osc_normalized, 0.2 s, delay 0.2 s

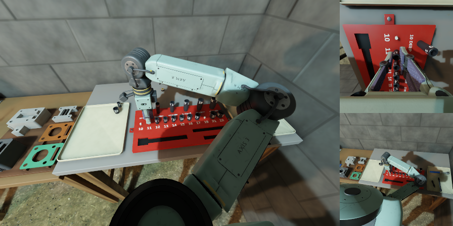R 596 26 55, 0 0 -100, 100 -2 0, 16. Base. Camera 235 -13 459, 68 -11 -73, -16 -99 0

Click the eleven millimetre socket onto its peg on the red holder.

[0.000, -0.001, -0.039, 0.000, 0.000, 0.000, 1.00, 0.000, 0.000, 0.000]
